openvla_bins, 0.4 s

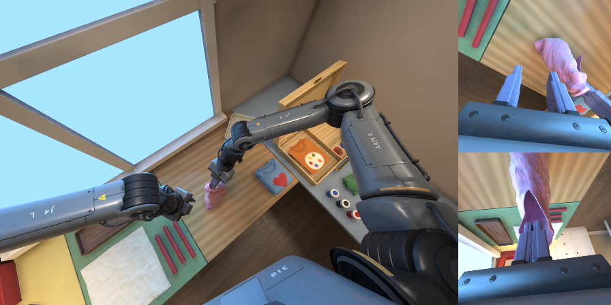R -67 139 671, -39 71 59, 73 63 -27, 2. L -159 206 592, 11 38 92, 43 -85 30, 40. Base. Head -25 67. Camera 916, 0 -40 -92

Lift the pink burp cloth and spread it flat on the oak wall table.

127 127 121 141 141 127 0 114 141 131 133 139 90 117 128 128 128 128 128
